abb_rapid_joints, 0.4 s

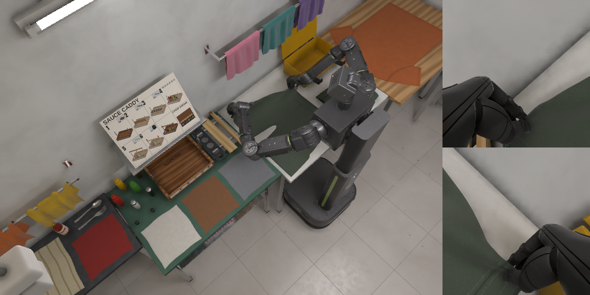R joints 94 41 -125 113 -148 57 -79, 523 -150 43, 5 0 -100, 100 0 5, 2, tips 12 28 105, 18 43 106, 3 42 106, -11 39 102, -23 40 92. L joints 51 49 -57 92 40 -61 42, 612 264 74, 5 0 -100, -100 0 -5, 0, tips 16 -30 105, 18 -42 105, 3 -39 105, -11 -38 102, -23 -40 92. Torso joints 710. Base. Camera -380 967 1821, 43 -24 -87, -64 -76 -10
T_ROB_R: MoveAbsJ [94.3,40.6,-125.5,112.7,-148.1,56.5,-79.4], vmax, fine, tool0;
T_ROB_R: g_MoveTo 1.7;
T_ROB_R: Set_thumb [12.1,28.3,104.8];
T_ROB_R: Set_index [17.8,43.1,105.8];
T_ROB_R: Set_middle [3.1,42.0,105.7];
T_ROB_R: Set_ring [-11.0,39.3,102.4];
T_ROB_R: Set_little [-22.7,39.9,91.9];
T_ROB_L: MoveAbsJ [51.2,48.8,-56.7,92.5,40.4,-61.0,41.6], vmax, fine, tool0;
T_ROB_L: g_MoveTo 0.0;
T_ROB_L: Set_thumb [15.6,-29.6,104.7];
T_ROB_L: Set_index [18.1,-41.6,105.3];
T_ROB_L: Set_middle [2.8,-39.3,104.6];
T_ROB_L: Set_ring [-10.6,-37.9,101.9];
T_ROB_L: Set_little [-22.8,-39.8,91.9];
Set_torso [710.2];
Set_base [0.0,0.0,0.0];

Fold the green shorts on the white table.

T_ROB_R: MoveAbsJ [94.0,42.7,-125.1,117.8,-154.7,60.9,-75.6], vmax, fine, tool0;
T_ROB_R: g_MoveTo 0.0;
T_ROB_R: Set_thumb [19.3,71.5,77.4];
T_ROB_R: Set_index [14.9,16.9,90.8];
T_ROB_R: Set_middle [4.7,28.3,97.6];
T_ROB_R: Set_ring [-10.6,38.2,101.8];
T_ROB_R: Set_little [-23.1,40.6,91.8];
T_ROB_L: MoveAbsJ [49.8,55.5,-54.1,105.7,38.7,-64.7,47.1], vmax, fine, tool0;
T_ROB_L: Set_thumb [19.4,-71.1,77.7];
T_ROB_L: Set_index [14.0,-16.5,90.0];
T_ROB_L: Set_middle [5.0,-28.6,97.9];
T_ROB_L: Set_ring [-10.5,-38.6,102.2];
T_ROB_L: Set_little [-22.7,-40.6,91.8];
Set_base [0.1,0.2,0.0];
